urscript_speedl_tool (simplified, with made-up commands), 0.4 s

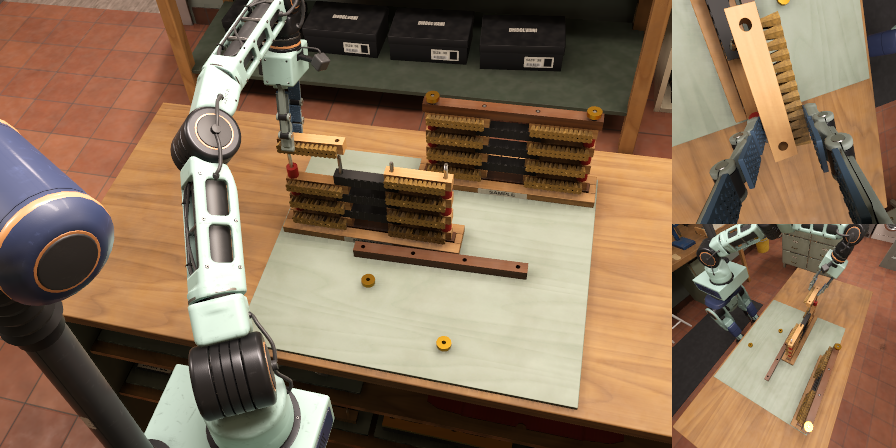R -200 1015 1104, -6 96 -29, -26 -29 -92, 42. Base. Camera 2131, -8 76 65, 99 11 0

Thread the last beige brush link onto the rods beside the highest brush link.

speedl(in_tool([-0.014, -0.026, 0.022, 0.01, 0.00, 0.00]), a=5)
rq_move(194)
set_base([0.000, 0.000, 0.000])
